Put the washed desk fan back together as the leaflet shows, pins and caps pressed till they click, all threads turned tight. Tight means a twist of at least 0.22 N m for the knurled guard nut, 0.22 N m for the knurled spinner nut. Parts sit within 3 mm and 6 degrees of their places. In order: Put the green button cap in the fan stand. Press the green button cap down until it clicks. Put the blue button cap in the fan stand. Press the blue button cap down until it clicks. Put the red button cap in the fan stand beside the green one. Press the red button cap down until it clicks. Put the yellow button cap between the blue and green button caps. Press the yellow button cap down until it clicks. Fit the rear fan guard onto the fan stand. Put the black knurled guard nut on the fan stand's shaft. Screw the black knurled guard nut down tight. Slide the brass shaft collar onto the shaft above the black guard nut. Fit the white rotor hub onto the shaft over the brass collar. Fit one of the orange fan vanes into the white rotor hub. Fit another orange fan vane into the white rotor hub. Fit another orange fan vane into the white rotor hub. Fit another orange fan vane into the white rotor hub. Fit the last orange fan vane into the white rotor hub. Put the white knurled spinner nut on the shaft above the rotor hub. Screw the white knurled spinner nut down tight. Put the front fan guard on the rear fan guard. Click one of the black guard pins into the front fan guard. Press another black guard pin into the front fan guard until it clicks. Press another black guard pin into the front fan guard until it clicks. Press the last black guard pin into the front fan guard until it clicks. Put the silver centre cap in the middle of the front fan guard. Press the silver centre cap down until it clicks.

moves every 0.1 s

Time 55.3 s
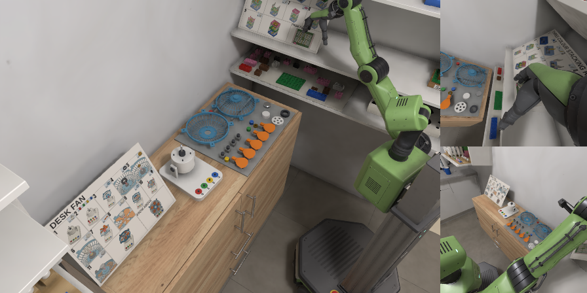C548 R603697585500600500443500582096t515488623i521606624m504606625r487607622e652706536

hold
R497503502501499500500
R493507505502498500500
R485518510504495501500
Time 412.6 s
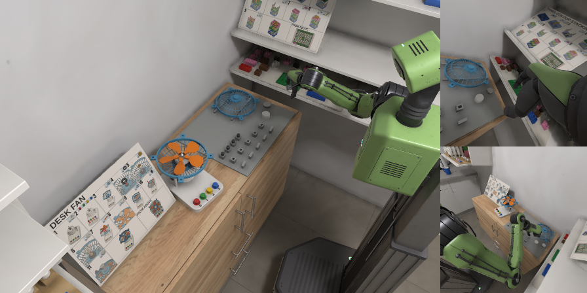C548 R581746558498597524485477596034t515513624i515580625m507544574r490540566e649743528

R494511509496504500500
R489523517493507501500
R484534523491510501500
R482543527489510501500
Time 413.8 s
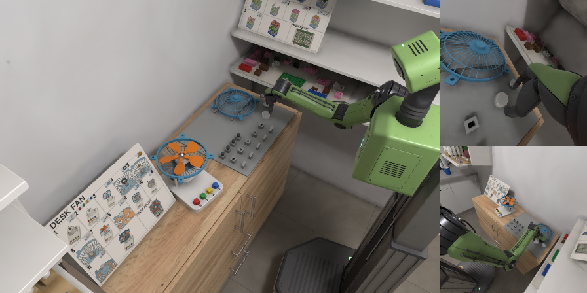C548 R565791580500600500491500600034t515513624i515580625m507544574r490540566e632750520

hold
hold
hold
hold
hold
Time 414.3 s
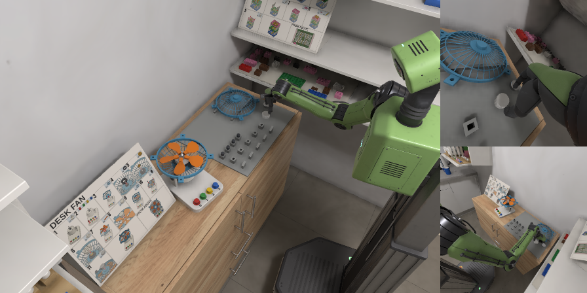C548 R565791581500600500490500600034t515513624i515580625m507544574r490540566e632750520

R498504499500498500500
R495509499500496500500
R495514499500495500500
R497515499500495500500
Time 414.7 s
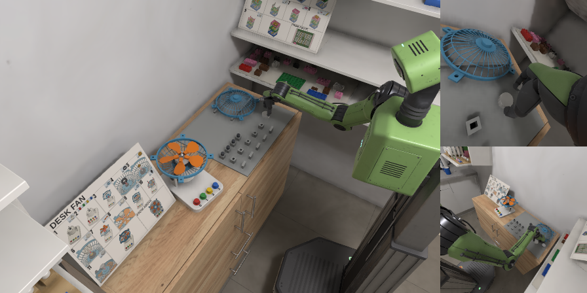C548 R563796581500600500485500599034t515513624i515580625m507544574r490540566e632751519

R499516499500496500500
R500515499500497500500
R500512500500498500500
R500510500500498500500
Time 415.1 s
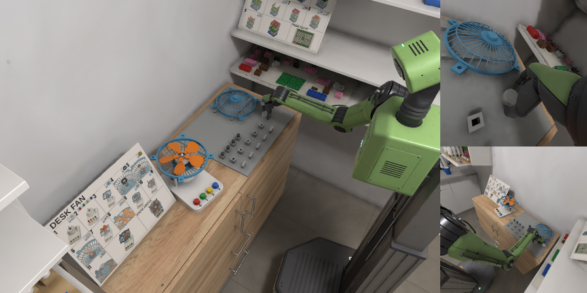C548 R563801581500600500481500598034t515513624i515580625m507544574r490540566e632752517

hold
R500502500
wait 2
Rt500505500i500496500
Ri500495500
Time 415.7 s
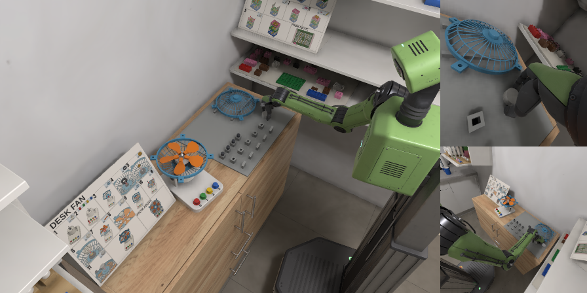C548 R563802581500600500480500598031t515515624i515578625m507544574r490540566e632752517

Rt500505500
Rt500504500i500496500
Ri500496500
Rt500503500i500496500
Rt500503500i500496500
Rt500501500i500499500
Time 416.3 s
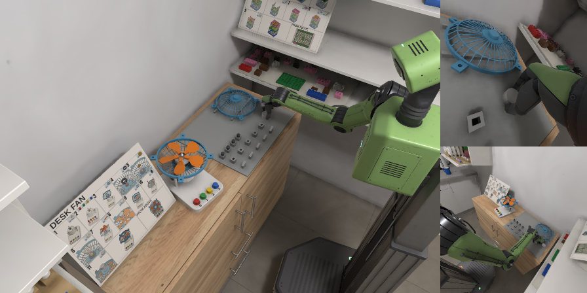C548 R563802581500600500480500598023t515520624i515573625m507544574r490540566e632752517

Rt500507499i500494499m500499499r500500498
Rt500512498i501489498m500500497r500500497
R500499499t501513497i502487497
R500494499500501500500t501514497i502486497m500500497r500500497
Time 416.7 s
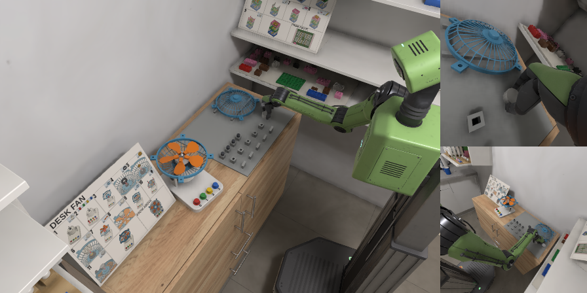C548 R563802581500600500480500598021t515522624i516571625m507544571r490540563e632752517

R499488499500502500500m500500497r500500497
R493479498499502500500i501486497m500500497
R485473494m500500497r500500497
R471472486497495500500
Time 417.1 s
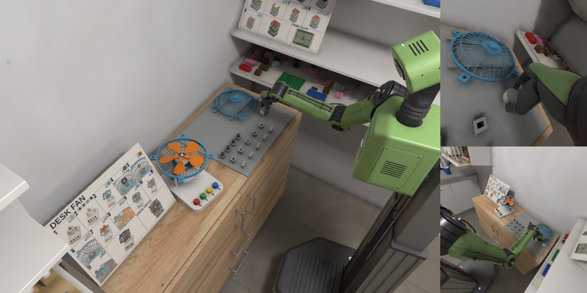C548 R559793579500600499482501598021t515522624i515571625m507544567r490541560e629751518

R459474479496490499500m500500497r500501497
R452475474496486499500
R452477473497484500500m500500497r500501498
R456479475498484500500
